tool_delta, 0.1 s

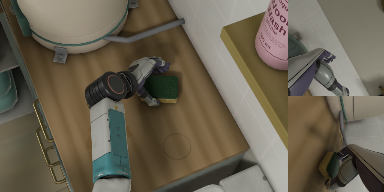R 57 1110 574, 65 76 -4, 7 0 100, 78, tips 15 0 122, 21 94 122, 4 93 123, -12 92 120, -28 91 104. L -132 680 693, 87 -16 -47, -49 -11 -87, 93, tips 15 10 122, 21 -103 119, 4 -105 123, -13 -106 119, -28 -102 98. Camera 1998, 2 90 44, 100 -2 0

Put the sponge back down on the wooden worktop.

R500500500500500500501t500501500i500501500m500502500r500503500l500503498 L500500500
